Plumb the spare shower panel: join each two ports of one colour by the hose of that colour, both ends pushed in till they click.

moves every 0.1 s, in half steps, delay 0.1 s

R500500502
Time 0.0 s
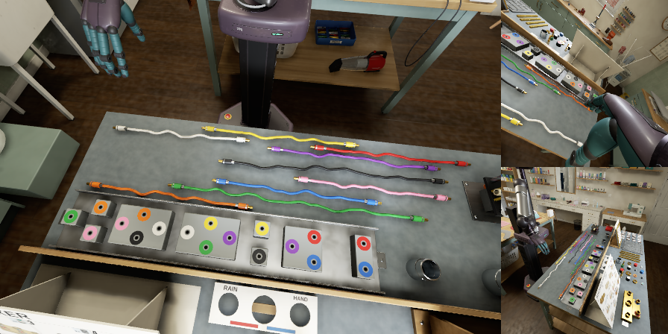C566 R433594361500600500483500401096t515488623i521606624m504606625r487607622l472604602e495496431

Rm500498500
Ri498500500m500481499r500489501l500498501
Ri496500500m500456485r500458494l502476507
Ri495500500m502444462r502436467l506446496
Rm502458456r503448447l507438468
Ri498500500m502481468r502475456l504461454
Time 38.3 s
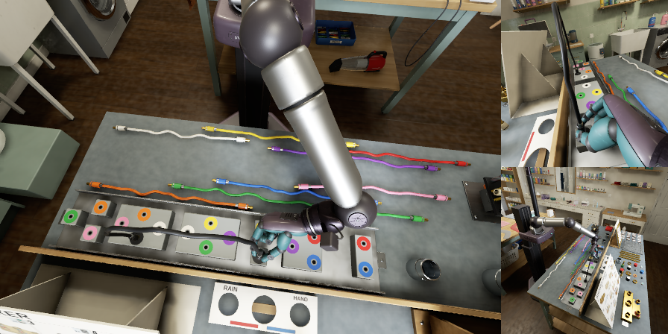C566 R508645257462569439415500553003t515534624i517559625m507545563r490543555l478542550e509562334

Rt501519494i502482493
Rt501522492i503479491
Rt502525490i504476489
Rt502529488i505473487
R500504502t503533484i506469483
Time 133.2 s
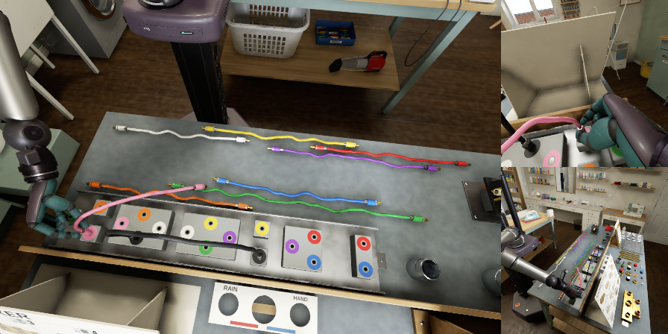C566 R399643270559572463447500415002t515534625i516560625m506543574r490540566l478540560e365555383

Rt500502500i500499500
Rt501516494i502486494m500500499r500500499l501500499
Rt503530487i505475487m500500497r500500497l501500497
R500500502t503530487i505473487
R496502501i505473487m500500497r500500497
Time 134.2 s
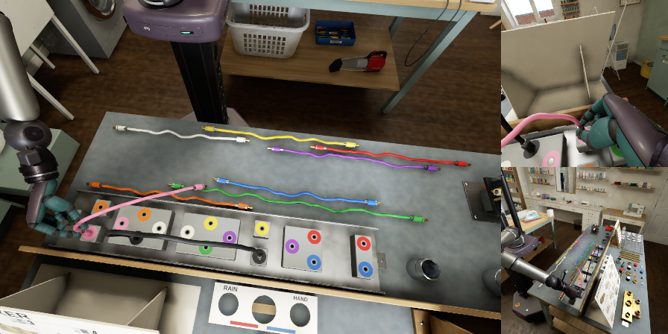C566 R398643270559571463447500415000t516537624i517556625m506544568r490540561l479540555e364557383

R501536504m500500497r500501497l500501498
R501540504t504536481i507466480m500500497l500501498
R501544504t503532485i505471484m500501498
R502544502t502527488i504475488r499502499l500501499
Rt502524490i504478490m500500501r499502500
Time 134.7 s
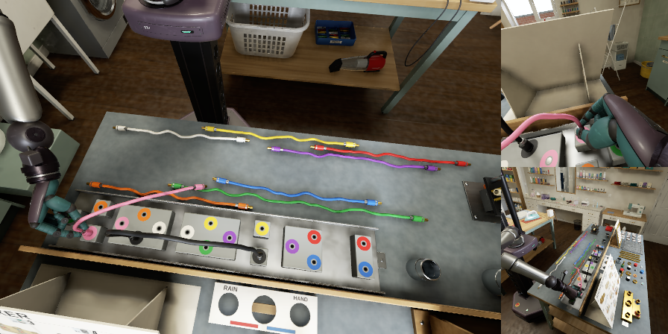C566 R398645270559571462447499415000t516537624i517556625m506544564r490541557l479541552e364560384

R506536501t500519493i502483493r500501501l500500501
Rt499513496i501489496m500499503r500500502l501499502
Rt498508498i501494498m500499503r500499503l501499503
R508532502t497509498m500499504r500499503
R506516501
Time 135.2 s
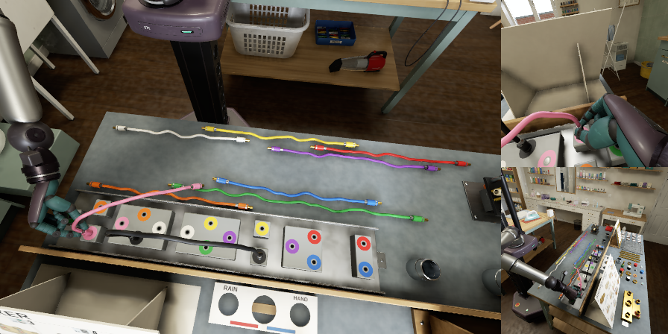C566 R397645270559571461447499415000t519535625i517555625m506544566r490542559l479540554e363560384

R503500503m500500502r500500502l500500502
R503492503t496505498i499498499m500500502r500500502
R502486502t497496499i499506500m500500502r500499503l500499503
Rt498490499i499511500m500500505r500498503l501499503
R497488505t499489500i499512500m500500502r500499503
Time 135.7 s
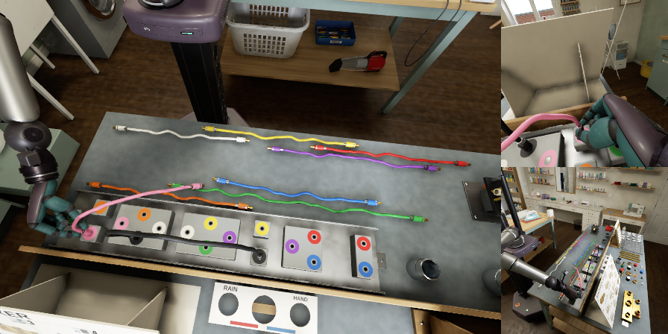C566 R397644270560571463447500415000t516535624i516557625m506543570r490541563l478540557e364558384

R483488519i499508500m500500502l500500502
R468486534502502502500t500497500m500500501l500500501
R466486548505514505500
R479488555510530510500
R494492554517544516500
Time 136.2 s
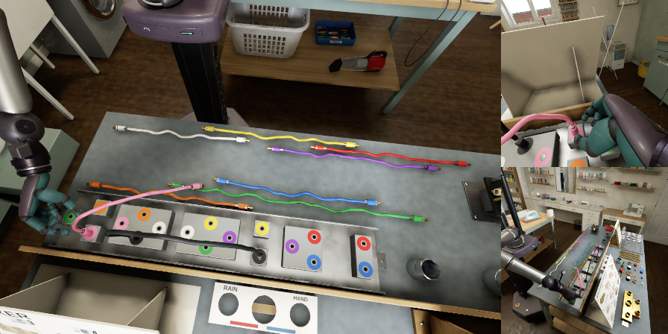C566 R393642275558573463445501416015t515525624i515568625m506543574r490540566l479539560e363553388

R501494549520554521500
R501492541522558521500
R502490535520558521500t500501500i500499500
R503488530520554519500t500505499i500496499
R507490524519550515500t500500501i500501500
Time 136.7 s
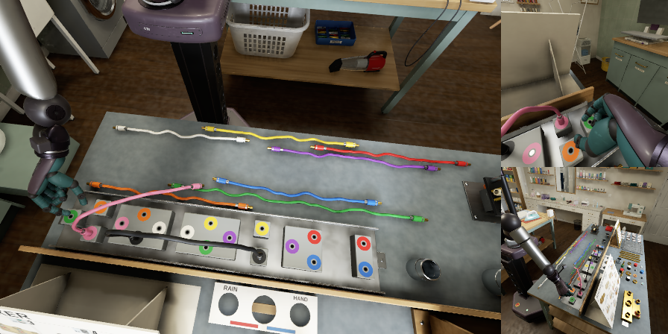C566 R392642285533584457419502442015t515525624i515568625m506543574r490540566l479539560e399523369

R508494520520546511500t500507499i501493499e711496450
R508498520519538508500t500499501i500502501
R509498514515530506500t501508498i501494499
R505506513512524503500t499498501i499502501
R506502508510520502500t501508498i501492498m500500499l500500499e719618476
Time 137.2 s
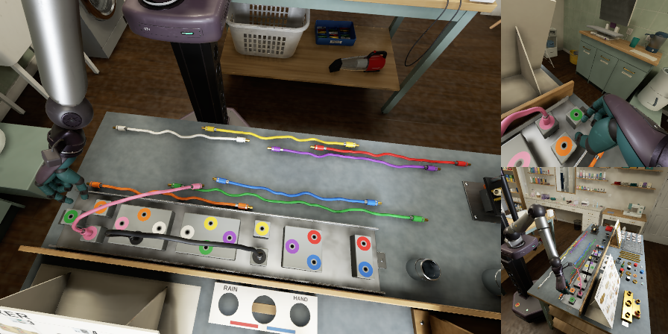C566 R392642290513592462404502471010t515530624i516565625m506543574r490540566l479539560e441522359

R508492502507518504500t499496501i499502501m500501500l500500499e709642491
R511484498507518506500l501500500e675642505
R511486505511526505500m500500501l500500501e639648513
R509494514518540502500e605646516
R510498521526552502500
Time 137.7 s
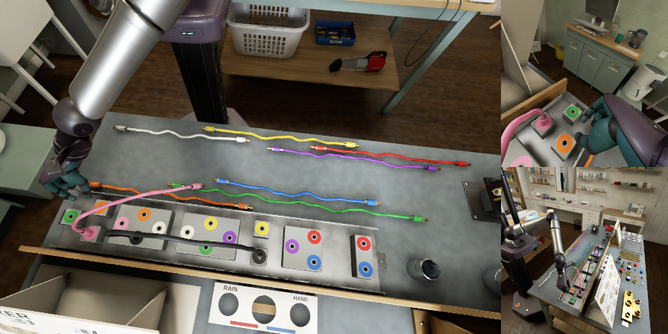C566 R394641291506594467401502486011t515529624i515565625m506544574r490540566l479539559e480548357

R509498525529560500500
R508498527531564499500
R508500528530564495500
R508502528529564490500
R508502528528562486500
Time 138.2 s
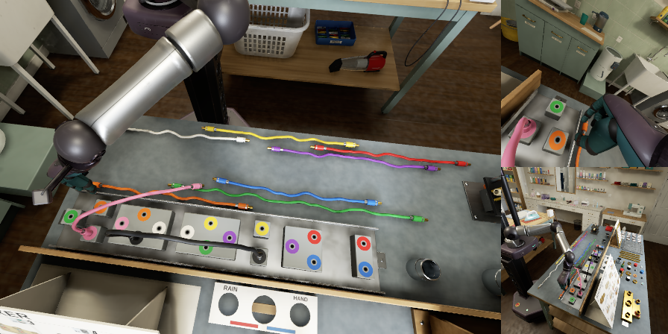C566 R396641296497599487404501528011t515528624i515566626m506543575r490540566l478539560e487570358

R507502530526562483500e429510459
R509502533525562481500
R508502535523560481500
R508502535519556478500
R508502535515546481500
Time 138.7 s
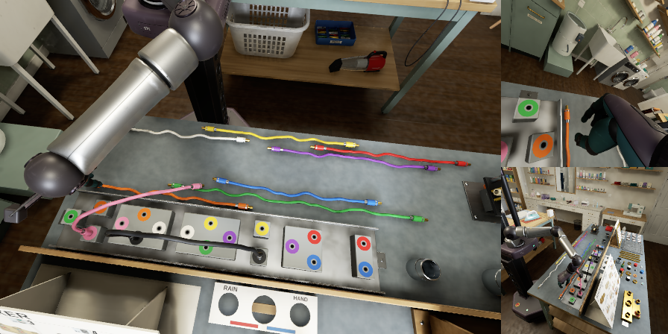C566 R399642303505600506427500568011t515528624i515566626m506543575r490540566l478539560e474573350

R510504535510532484500
R511502531506518491500
hold
hold
hold
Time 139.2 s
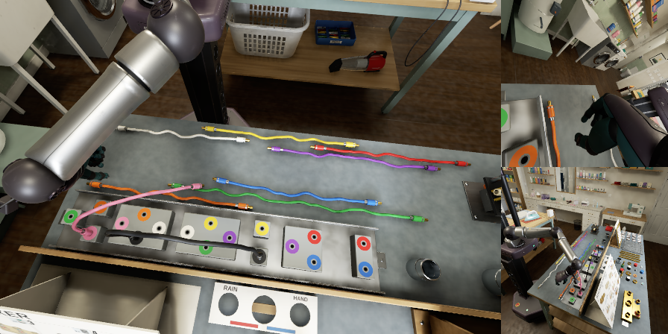C566 R402642310516598512444500583011t515528624i515566626m506543575r490540566l478539560e468571347

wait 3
R495500503
hold
hold
R498500502
hold
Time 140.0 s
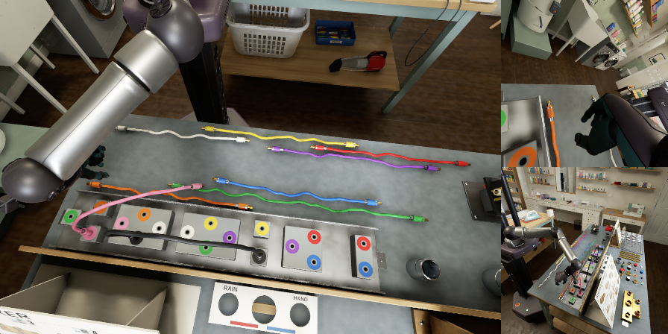C566 R401643310517598512444500583011t515528624i515566626m506543575r490540566l478539560e467571347

hold
B500501500
B500508500
B500519500
B499532500
B499544500
B499553500
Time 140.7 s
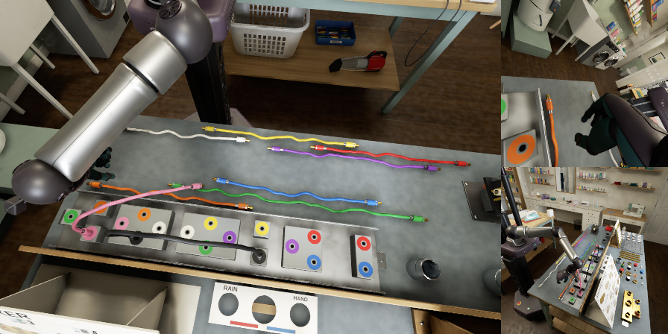C566 R408643309517598512444500583011t515528624i515566626m506543575r490540566l478539560e474571346

B498559500
B498561500
B498561500
B499558500
B499553500
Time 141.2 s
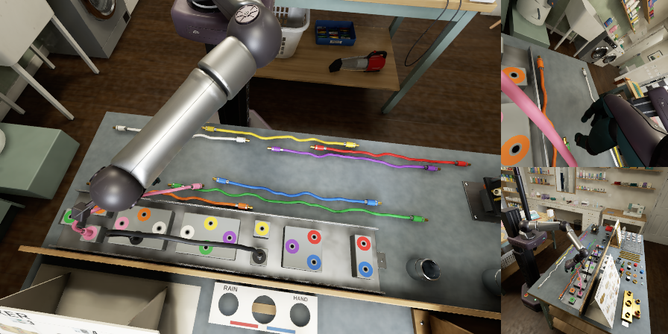C566 R440643306517598512444500583011t515528624i515566626m506543575r490540566l478539560e506571343

B499544500
B499532500
B499520500
hold
hold
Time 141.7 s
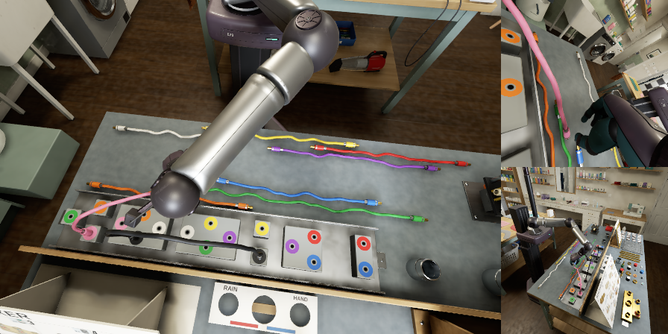C566 R462643304517598512444499583011t515528624i515566626m506543575r490540566l478539560e527571341

hold
hold
hold
hold
hold
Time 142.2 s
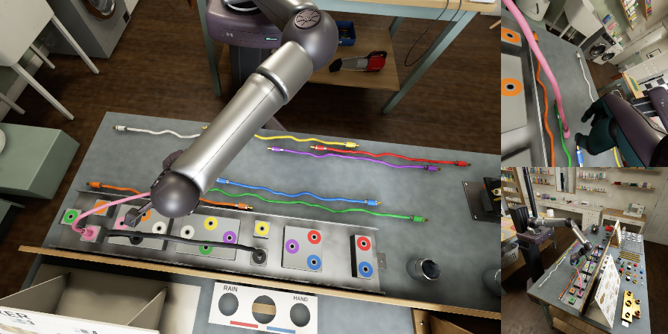C566 R461643304517598512444500583011t515528624i515566626m506543575r490540566l478539560e527571341

hold
R500512502497506503500t500503500i500498500
R502528500494512509500t501508498i501493498m500500498r500501499l501500499
R506544499491518514500t500501500i500499500m499500500r500500501l501500500
R506550499490520516500t500499500r500500501
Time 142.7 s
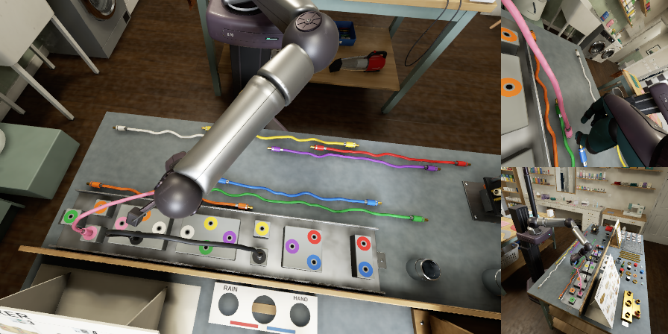C566 R462646304514599509448500585005t515532624i516562625m506543574r490540565l479539559e527572341

R504550499491516512500m500500501r500500501
R500544500
R498528502
hold
hold
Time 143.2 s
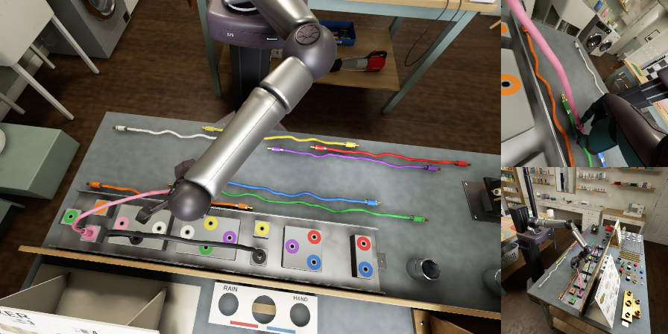C566 R462655303508600504455500589009t515530624i515564626m506543574r490540566l479539560e528577342

hold
R500500502t500505500i500495500
hold
Ri500494500
Rt500500499i500498500
Rt501511496i502487495m500500498r500500498l500500499
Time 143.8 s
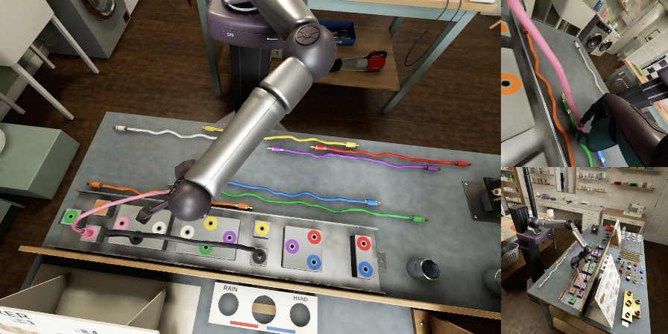C566 R462655303508600504455500589004t515533624i515561626m506543574r490540566l479539560e528577342

Rt502523491i504477490m500500497r500500497l500500497
Rt504530487i506471485m500500497
Ri506473486m500500497r500500497l501500497
Rm500500497r500500497l501500497
Rm500500497
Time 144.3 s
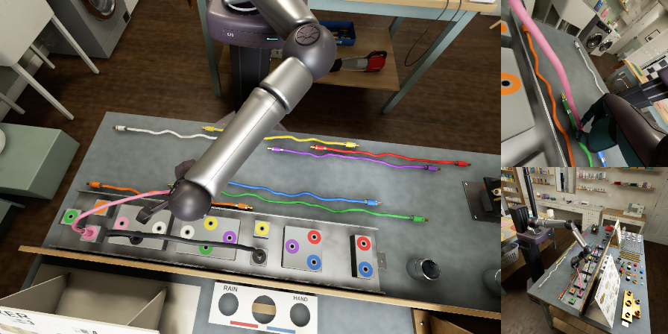C566 R462655303508600504455500589001t515534624i516558625m506544571r490540563l479539557e528577342

Rm500500497r500500497l500500498
Rm500500497r500500497l500500498
hold
Rm500500497r500501498l500501498
hold
hold
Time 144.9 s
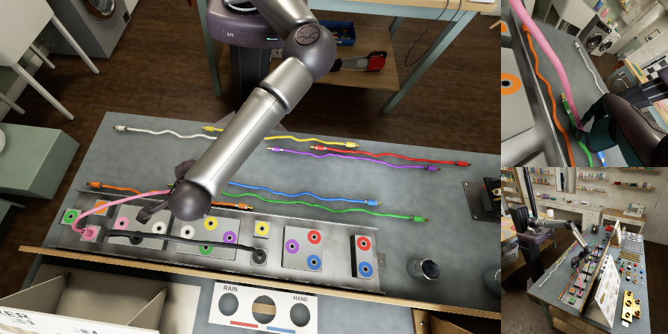C566 R462655303508600504455500589001t515534624i516558625m507544566r491540558l479540553e528577342

Rm500501498r499501499l500501499
hold
R497498503
Rm500500499r500501499l500501499
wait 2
R492476498499498504500
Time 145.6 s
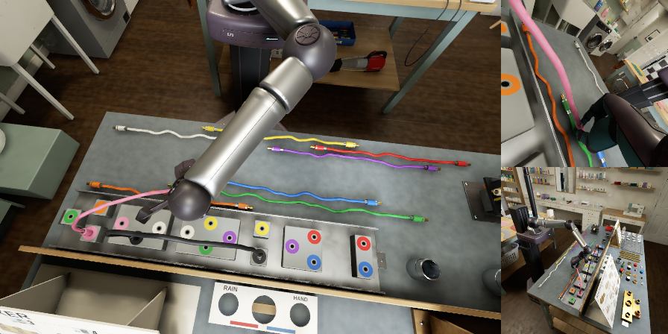C566 R462655303508600504455500589002t515534624i516558625m507545563r490542556l478542551e528577342

R485456494496496509500t504526489i505475488r500501500e513492505
R466444486489492522500
R448448478483488531500t504525490i505476489
R436458473477486538500t503525490
R433470470474484541500t503524490i505477489
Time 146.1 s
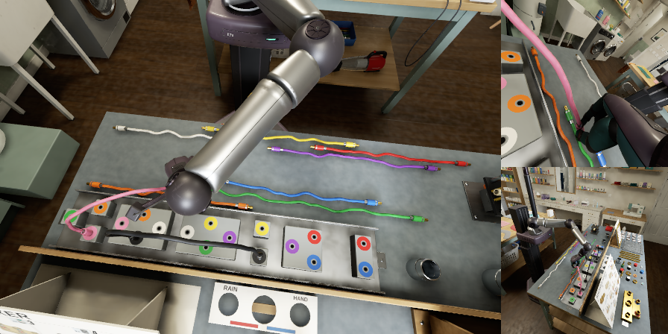C566 R456646300495600497451500587002t516534624i516558625m507545563r490543556l478542551e532576343

R436478473474484543500
R436480473474484543500
R436480473472484541500e527546518
R435482471470484540500e519554517
R433486468469484538500i505477490e511558515
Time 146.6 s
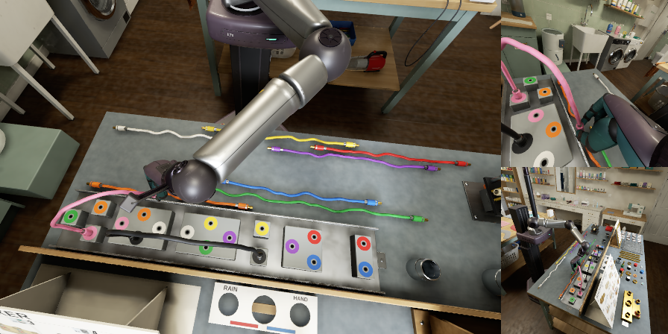C566 R441641292467591475440500580002t516534624i516558625m507545563r490543556l478542551e538582346

R428488463469484538500
R422492453472486533500
R420498447478488526500
R431506451486492515500
R449514464
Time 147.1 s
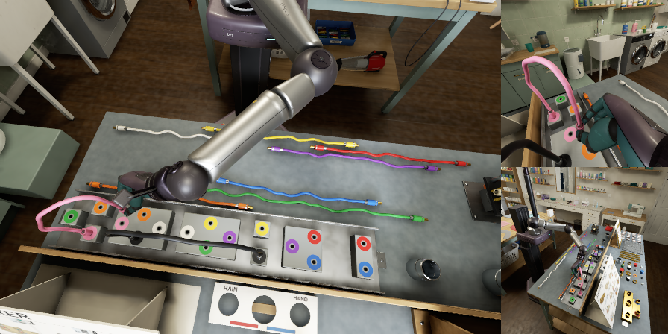C566 R424639281450574454432500574002t515534624i516558625m507545563r490543556l478542551e535593347

R470512481
hold
hold
hold
R498502502503500497500
R498506502506500491500
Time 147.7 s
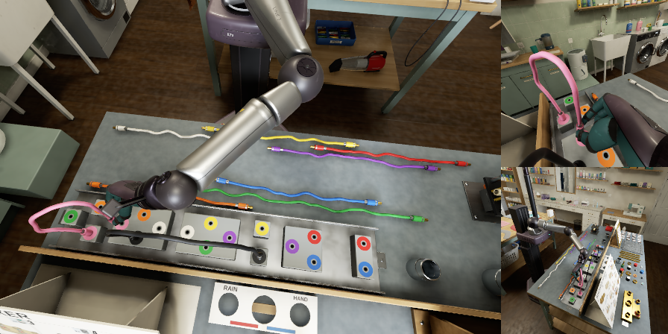C566 R419641277450572452431500573002t515534624i516558625m507545563r490543556l478542551e528596345

R496508501510500490500
R496508501511500488500
R496510501
R498510502
R498512502
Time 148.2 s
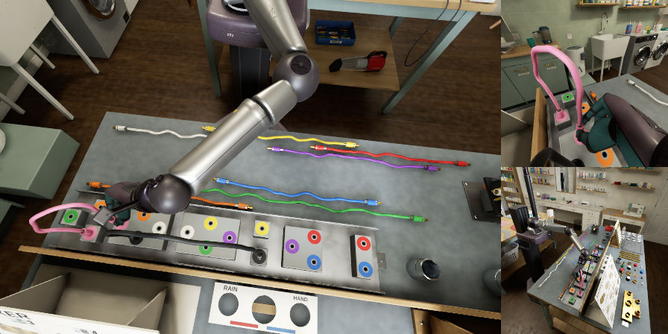C566 R419643277454578457431500573002t515534624i516558625m507545563r490543556l478542551e525593343

R497510503
R497510503
R499510504
hold
R498510502
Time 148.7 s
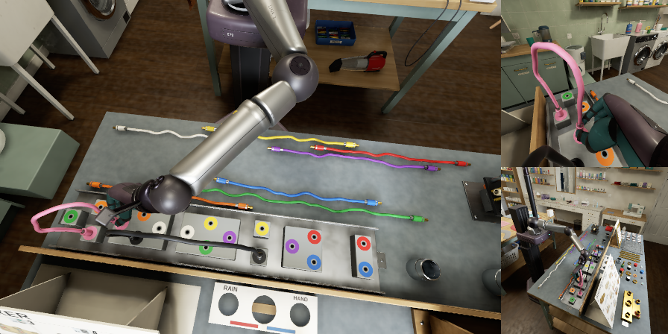C566 R419644277454578457431500573002t516534624i516558625m507545563r490543556l478542551e525594343

hold
hold
Rt501523491
R498508502
R498500502
R498494502
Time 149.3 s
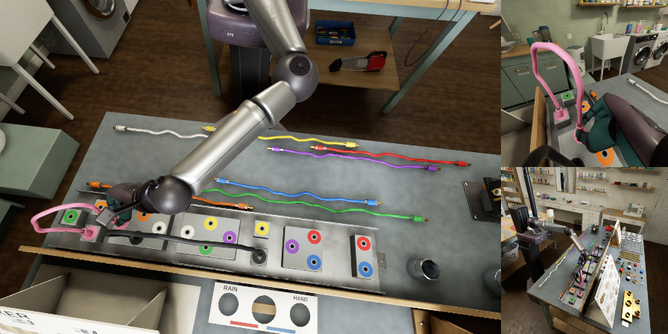C566 R419644277454578457431500573002t516534624i516558625m507545563r490543556l478542551e525594343

R497488503
R497486503
R499486504
hold
hold
